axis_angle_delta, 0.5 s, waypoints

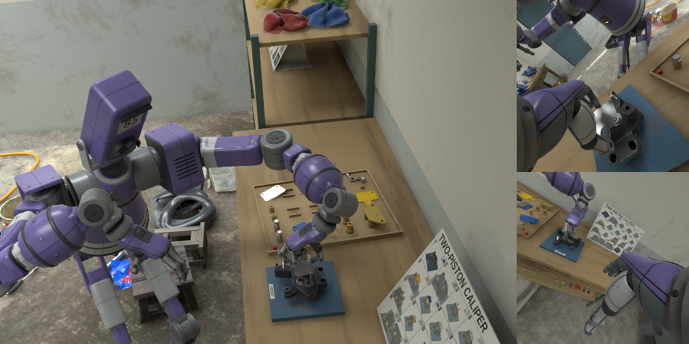R 481 -54 1089, 0 1 -100, 67 74 1, 96, tips 15 -12 123, 21 106 124, 4 106 125, -13 107 122. L 522 325 918, 9 -5 -99, 54 84 1, 28, tips 16 -18 107, 16 -77 108, 7 -44 67, -10 -41 60. Base. Camera 1479 -371 2014, -71 43 -55, 56 83 -7

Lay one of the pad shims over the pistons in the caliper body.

right position: 0.0 0.0 0.0
left position: 0.0 0.0 -1.5; rotation: 0.98 0.21 0.01 0.9; gripper: 1.3; thumb: 0.0 -0.3 -0.1; index: 0.1 0.4 -0.1; middle: 0.0 0.0 -0.1; ring: 0.0 0.0 0.0
base: 0.0 0.0 0.0
